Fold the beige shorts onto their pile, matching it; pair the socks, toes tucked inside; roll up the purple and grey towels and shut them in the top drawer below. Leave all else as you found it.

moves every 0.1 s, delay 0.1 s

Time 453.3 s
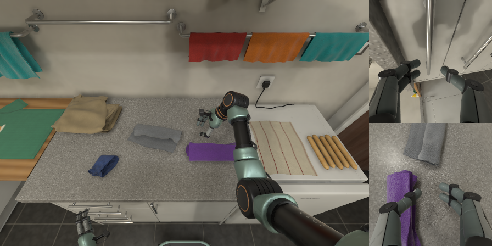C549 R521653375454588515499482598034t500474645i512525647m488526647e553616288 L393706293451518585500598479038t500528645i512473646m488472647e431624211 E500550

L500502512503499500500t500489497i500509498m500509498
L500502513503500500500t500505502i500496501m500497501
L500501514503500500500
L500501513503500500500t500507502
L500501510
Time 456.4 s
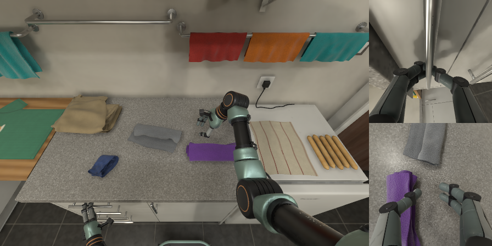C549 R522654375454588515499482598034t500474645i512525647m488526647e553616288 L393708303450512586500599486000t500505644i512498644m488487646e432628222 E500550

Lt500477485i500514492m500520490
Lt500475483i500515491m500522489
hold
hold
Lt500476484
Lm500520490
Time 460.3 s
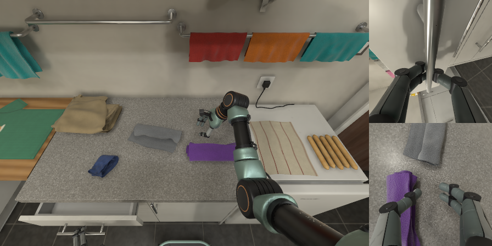C549 R522654375454588515499482598034t500474645i512525647m488526647e553616288 L393708277449529581500594467000t500501642i512500643m488496644e431618198 E500550

L501498478495500500500
L501498479494500500500
L501498479494500500500
L501498479494500500500
L501498478494500500500
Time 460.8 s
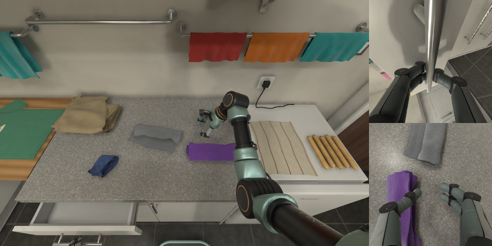C549 R522654375454588515499482598034t500474645i512525647m488526647e553616288 L393709268450537578500591458000t500501642i512500643m488496644e430613192 E500550

L501498478494500500500
L501498478495500500500
L500498478495500500500
L501498479494500500500
L501497483495500500500
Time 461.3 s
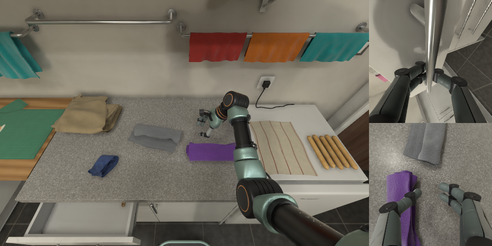C549 R522654375454588515499482598034t500474645i512525647m488526647e553616288 L393709259450544574500586449000t500500642i512500643m488496644e429609186 E500550

L500497487497500500500
L500497492
hold
hold
E503501
E519506
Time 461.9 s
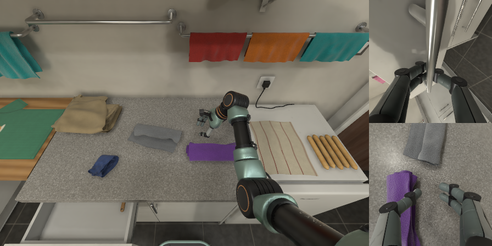C549 R522654375454588515499482598034t500474645i512525647m488526647e553616288 L393709255450547573500584446000t500501642i512500643m488497643e429607185 E500550

E548514
E582524
E610532
E623536
E619535
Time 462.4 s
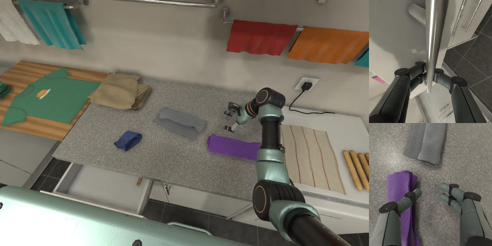C555 R567652362462588530532482593034t500474645i512525647m488526647e567614270 L406708293477547585482584449000t500501642i512500643m488497643e416606215 E520556

Lt500478484m500514492 E595528
Li500515491 E560518
hold
Lt500479484m500513492
Li500514492
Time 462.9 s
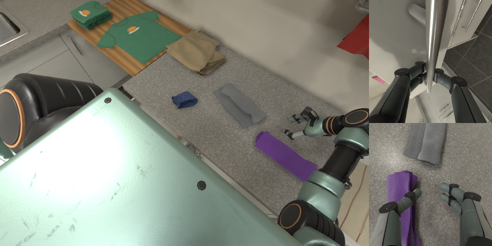C562 R611651329477588542566482573034t500474645i512525647m488526647e574613244 L435706329513547587464584460000t500501642i512500643m488497643e413605253 E543563

Lt500480484
Li500513492
Lt500481484m500512493
Li500512492m500511493 E498499
E482494
L498498496t500481485i500511493 E452486
L498498496500500501500t500482485m500510494 E417476
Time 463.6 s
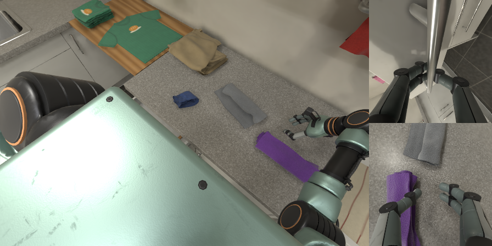C561 R606651335475588541562482577034t500474645i512525647m488526647e574613247 L430707325508547588466584458000t500501641i512499642m488497642e413605248 E540562

E389468
Lt500483486i500510494m500509494 E377464
Lt500483486 E381465
E404472
Lm500508495 E439482
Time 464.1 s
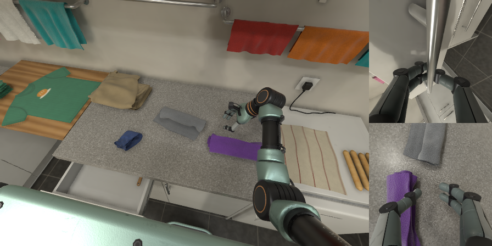C551 R536653373456588520509482598034t500474645i512525647m488526647e558615283 L396709267458547578494584446000t500501640i512499642m488497641e424607194 E506552

hold
hold
Lt500484487m500507496
hold
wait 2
L501497492498500500500t500482487i500511494m500509495
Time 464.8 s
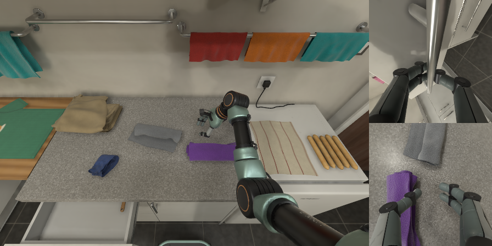C549 R522654375454588515499482598034t500474645i512525647m488526647e553616288 L393709255450547573500584446000t500502639i512500641m488497641e429607185 E500550

L501497488497500500500t500481488i500512494m500510495
L501497484496500500500t500516506i500492506m500491506
L501497484496500500500t500515506m500492506
L501498485496500500500i500495504m500495504
L501499488496500500500t500495498i500502499m500503498
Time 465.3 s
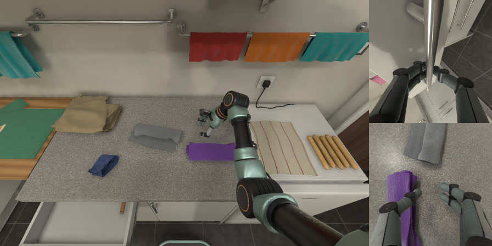C549 R522654375454588515499482598034t500474645i512525647m488526647e553616288 L393709250450552569500580440008t500515645i512493647m488486649e428604183 E500550

L500500492t500480490i500512493m500516491
L500499494t500471483i500520488m500526486
Lt500479487i500516490
Lt500482489i500514492m500521489
Lt500482489
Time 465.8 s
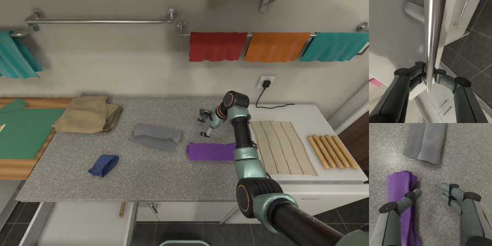C549 R522653375454588515499482598034t500474645i512525647m488526647e553616288 L393709248450553569500579439000t500503640i512500643m488497643e428603182 E500550

Li500514492m500515492
L502498497499499501500
L502498493498499501500i500515492
L501497489497500500500t500482489
L501497486496500500500m500516491
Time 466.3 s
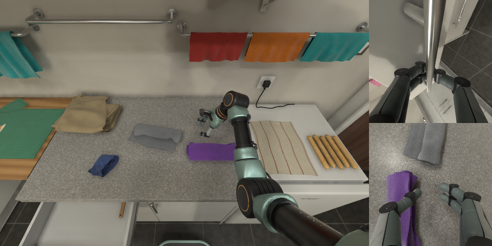C549 R522654375454588515499482598034t500474645i512525647m488526647e553616288 L393709247450555567500578437000t500502640i512500643m488496644e428603181 E500550

L501497485496500500500
L501497486496499500500t500481489m500516491
L501497487496499500500i500515491
L501497490t500481488i500516491m500517491
L501497494499500500500
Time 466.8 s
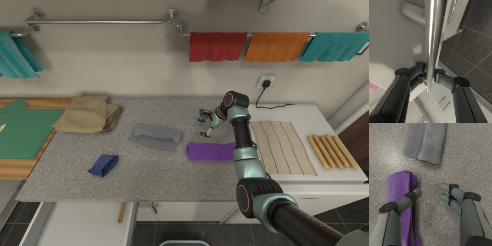C549 R522654375454588515499482598034t500474645i512525647m488526647e553616288 L393709242450559563500573432000t500502641i512500643m488496644e428600179 E500550

Lt500480488
Lm500518490
Lt500480487
L501497493499500500500i500517491
L501497490498500500500
L501497487497499500500t500480487i500517490
L501497486496499500500
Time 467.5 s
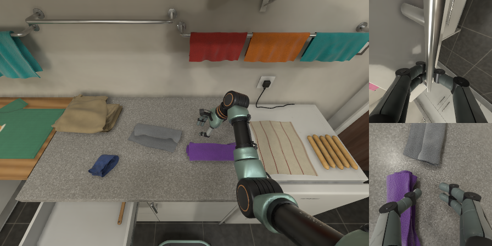C549 R522654375454588515499482598034t500474645i512525647m488526647e553616288 L393709240450560562500572430000t500502641i512500644m488496644e427599178 E500550

L501497486
L501497487497500501500
hold
L501497494
Lt500479486
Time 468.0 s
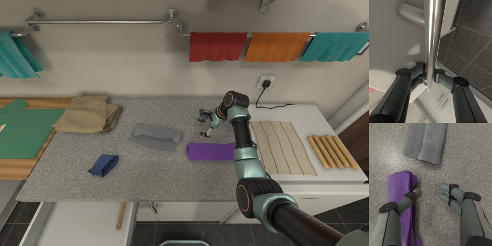C549 R522654375454588515499482598034t500474645i512525647m488526647e553616288 L393709236450563559500569427000t500502641i512501644m488497644e427597177 E500550

hold
Lt500484490i500513493m500514493
Lt500494497i500505498m500505498
Lt500501500i500499500m500499500
Lt500502500i500498500m500498500
Lt500502499i500498499m500497499
Lt500503499i500497499m500497499
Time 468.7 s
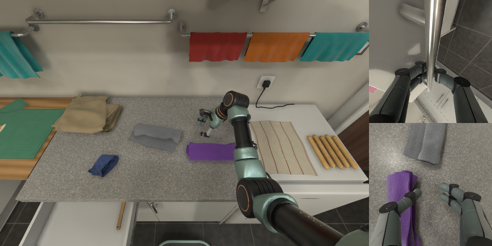C549 R522654375454588515499482598034t500474645i512525647m488526647e553616288 L393709236450563559500568427000t500505642i512498645m488493646e427597177 E500550

Lt500512502i500485501m500488500
Lt500512503i500484502m500486501
Lt500510503i500487502m500487501
Lt500506502m500495501
Li500497501m500500501
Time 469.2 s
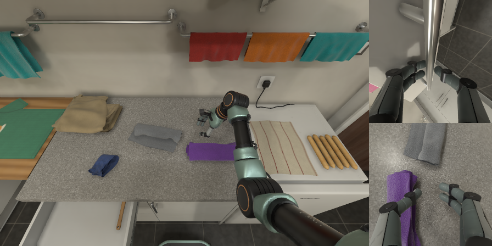C549 R522654375454588515499482598034t500474645i512525647m488526647e553616288 L393709235449563559500568427020t500518645i512483646m488478646e427597177 E500550

L500499499
L500498498t500501500i500498501m500502500
L500496496
L501495495i500499500
L501494495
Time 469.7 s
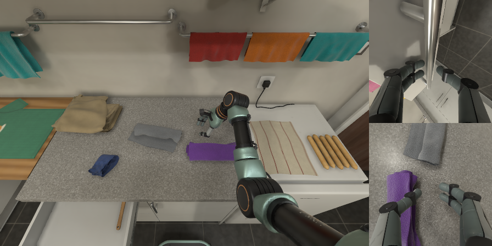C549 R522654375454588515499482598034t500474645i512525647m488526647e553616288 L393708234450563559500568427023t500521645i512480647m488480647e427595176 E500550

L501493494
L500492493
L500492493500499501500
L499492495500497505500
L498491498499495510500
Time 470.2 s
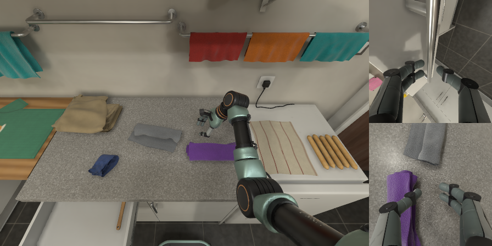C549 R522653375454588515499482598034t500474645i512525647m488526647e553616288 L393704231447562558499568427023t500521645i512480647m488480647e427592174 E500550

L498491500497494511500
L498491500495494510500
L498492500494494508500
L497492500493494507500
L497491500492494506500
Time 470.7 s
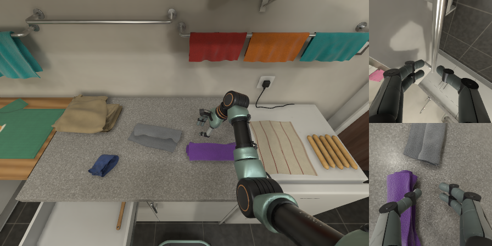C549 R522654375454588515499482598034t500474645i512525647m488526647e553616288 L391700231431556546497561421023t500521645i512480647m488480647e432594174 E500550

L496491500492494506500
L496491500491495505500
L496490501491495505500
L494485501489494506500
L492481502486493506500
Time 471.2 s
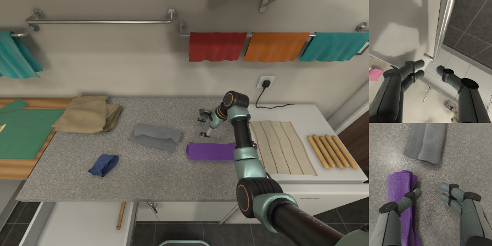C549 R522653375454588515499482598034t500474645i512525647m488526647e553616288 L388695231422556529500546411023t500521645i512480647m488480647e434594174 E500550

L489477504485494506500
L487475507486496506500
L487474510488498506500
L489475512490499505500
L493477517496500503500
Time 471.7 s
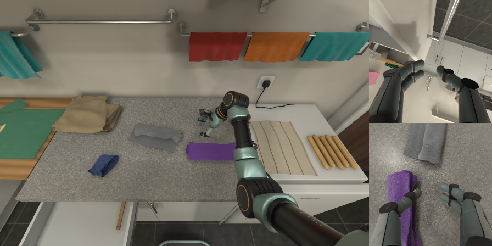C549 R522654375454588515499482598034t500474645i512525647m488526647e553616288 L382682235416553511503524403023t500521645i512480647m488480647e427593175 E500550

L497479522503500501500
L500483529509501498500
L501487531512503496500
L501492522509503496500
L501497507
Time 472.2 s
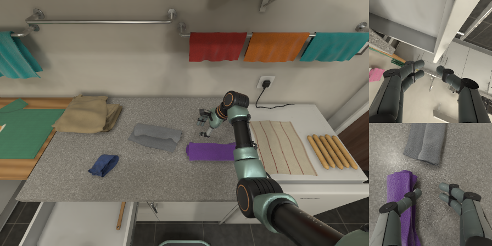C549 R522654375454588515499482598034t500474645i512525647m488526647e553616288 L381674249418554519501536407023t500521645i512480647m488480647e420593176 E500550

hold
hold
hold
hold
hold
hold
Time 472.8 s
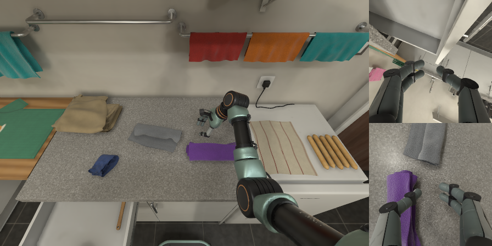C549 R522654375454588515499482598034t500474645i512525647m488526647e553616288 L381674249418554520501536407023t500521645i512480647m488480647e420593176 E500550

hold
L502495514505502498500t500509500i500492500m500492500
L503491530510504495500t500517500i500483500m500483500
L503489538512504494500t500524500i500476500m500476500
L503489538511503494500t500526500i500473500m500473500
L505488536512504494500t500525500i500475500m500474500
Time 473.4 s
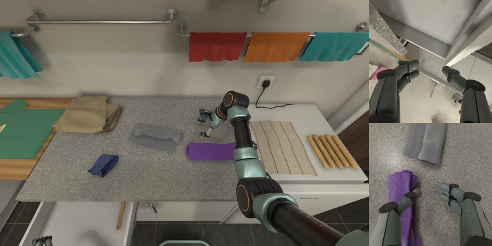C549 R522653375454588515499482598034t500474645i512525647m488526647e553616288 L382671261423556531500548412062t500540646i512461647m488461647e413594180 E500550

L509488535513506493500i500483499
L513489534513506493500
L516488534512506493500
L517489533512506493500
L517489531511506494500
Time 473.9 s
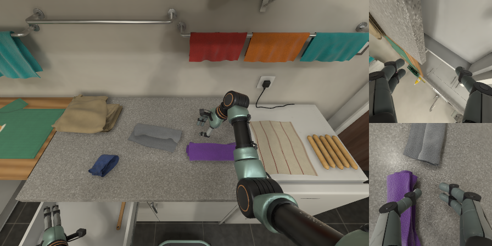C549 R522653375454588515499482598034t500474645i512525647m488526647e553616288 L388666281433556549499566425103t500561646i512440646m488440647e410596184 E500550

L511493519507504496500
hold
L501499499
hold
Rt500496500i500504500m500504500 L502499501501501500500
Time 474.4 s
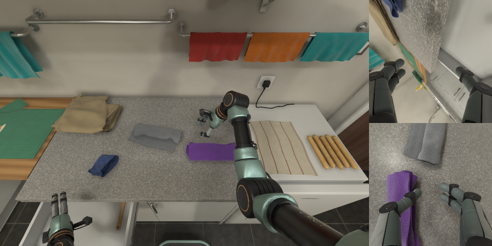C549 R522653375454588515499482598034t500474645i512525647m488526647e553616288 L391664288439554557499572431104t500561646i512440646m488440647e410597184 E500550

R502499498t500487500i500513500m500512500 L508495513505503497500
R503499496499500499500t500480500i500520500m500520500 L515491525508504495500
R505499494499500498500t500475500i500525500m500525500 L519488531506505494500
R505499493499500497500t500474500i500527500m500527500 L521487533501506494500
R506499492499501497500t500481500 L521486532497506495500
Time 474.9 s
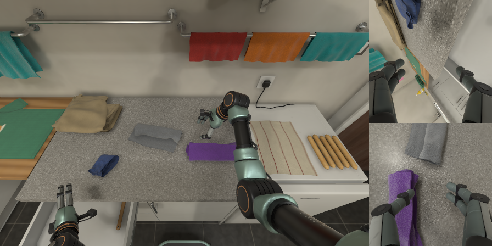C549 R523653373457589514499483599089t500446646i512553647m488553647e553616287 L398660300447554565500577436104t500561646i512440646m488440647e412603188 E500550

R505499492498501497500 L521486532496506495500
R505499492 L521486531495505495500
R505499493499500498500 L522486531495505495500
R506499493499500497500 L523487530495505495500
R506499492498500497500 L523487530495505495500
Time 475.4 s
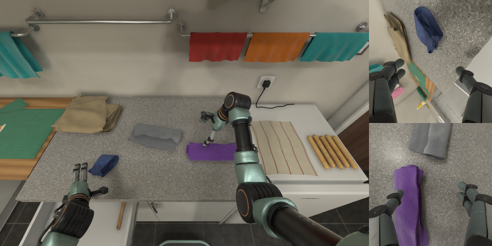C549 R526653370461591513499485599109t500436646i512563647m488562647e552618285 L409654316457563565501572430104t500561646i512440646m488440647e420617201 E500550

R506499492498500497500 L523489530494505495500
R506499492499500497500 L524491531493505495500
R505499492499500497500 L525492531492505494500
R505499493498501498500 L526492530491505493500
R506498493498501498500 L526493529490505493500
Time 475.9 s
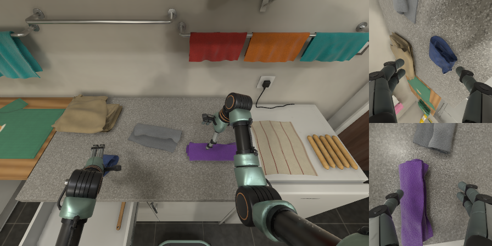C549 R528653367466593511498488599110t500436646i512563647m488563647e552619283 L421650332470575559501562422104t500561646i512440646m488440647e435629224 E500550

R506499492499500497500 L526494529490505493500
R505499492499500497500 L527494530490504493500
R505499492498500497500 L527494529490504493500
R505499492498500497500 L527495529490504493500
R505499492499500497500 L527496530490505493500
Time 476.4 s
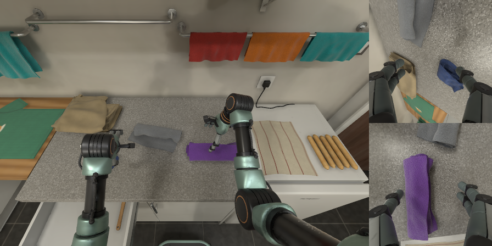C549 R531653363470595508499491600110t500436646i512563647m488563647e551620281 L435647348484587546501547412104t500561646i512440646m488440647e447630252 E500550

R505499493499501497500 L526497530490505494500
R505499492499501497500 L526498531489506495500
R506499492498500498500 L525501531489507496500
R506499492498500498500 L525503531489507496500
R505499493499500497500 L525505531489507497500
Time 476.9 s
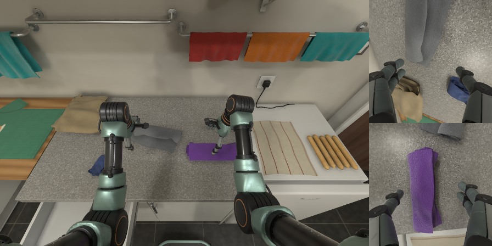C549 R534653359475597506499494600110t500436646i512563647m488563647e551621279 L449648364497596529495528404104t500561646i512440646m488440647e452622277 E500550

R504499492499500497500 L524507530489507497500
R505499492498500497500 L523509530489507497500
R505499493 L521510528490507497500
R504499494499501498500 L517508523492506497500
R503499495499501498500 L512507516494504498500
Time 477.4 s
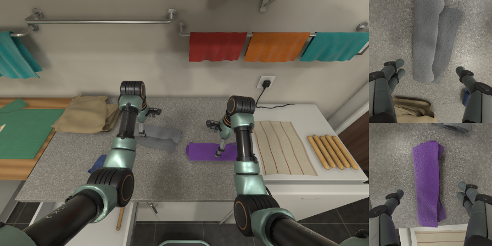C549 R537653356479598504499496600110t500436646i512563647m488563647e550621277 L461652380504600508484509402104t500561646i512440646m488440647e454606297 E500550

L506504507497502499500
R500498497
L500499498
hold
R500500499 L500499499
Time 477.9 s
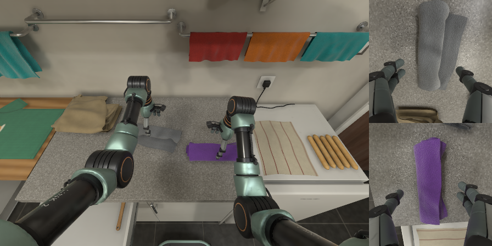C549 R537653355481598503500497600110t500436646i512563647m488563647e550621277 L463654383506600504481505402104t500561646i512440646m488440647e454602301 E500550

R500504500e500503502 L500503499e499501503
R500510500e500510502 L500510499e499508503
R500516499e500517502 L500517499e499516502
R500517499e500519502 L500517499e499517502
R500512499e500513502 L500511499e499511502
